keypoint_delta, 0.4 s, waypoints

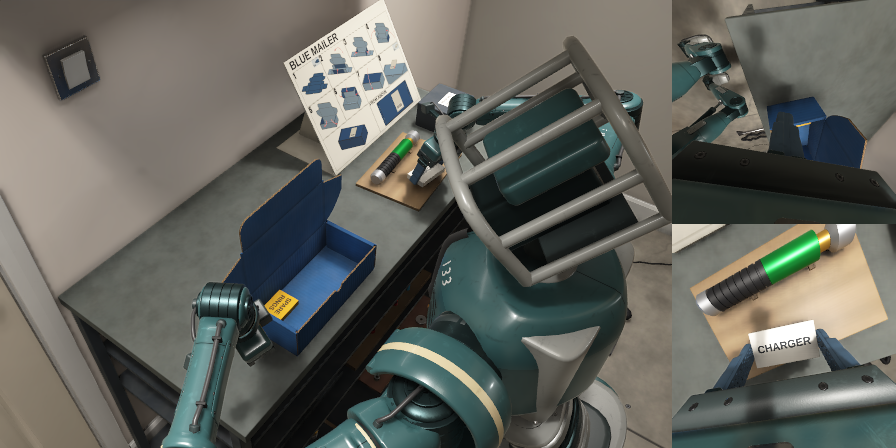R 231 935 1129, -22 95 22, 71 0 71, 84. L -129 849 580, 7 92 38, -57 -27 77, 0. Base. Camera 979, 1 70 71, 100 -1 0

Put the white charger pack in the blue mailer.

R472434458504500498492501498 B500500500
